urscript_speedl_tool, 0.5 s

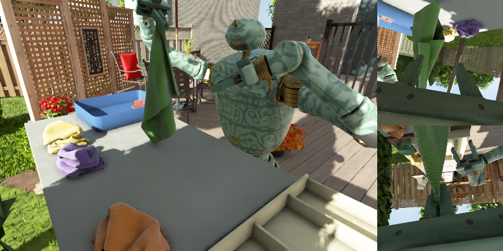R -77 -24 750, 47 56 -68, 77 12 63, 3. L 92 148 658, -82 45 35, -39 0 -92, 58. Base. Camera 1232, 0 39 92, 100 -1 0

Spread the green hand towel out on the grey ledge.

speedl(in_tool([-0.005, 0.038, 0.007, -0.27, -0.04, -0.19]), a=5) # right
rq_move(255) # right
speedl(in_tool([-0.003, -0.011, 0.029, 0.39, -0.07, 0.18]), a=5) # left
rq_move(122) # left
set_base([0.000, 0.000, 0.000])
